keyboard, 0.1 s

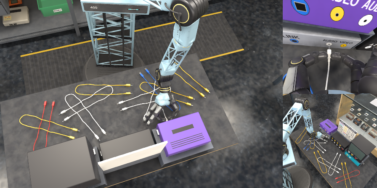R 228 1339 432, 11 63 -77, -95 -16 -27, 6, tips 0 -18 157, 30 127 155, 0 12 160, -30 126 156. Base. Camera 1374, 5 91 41, 100 -6 0

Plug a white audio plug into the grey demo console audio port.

> d1 s2 x6
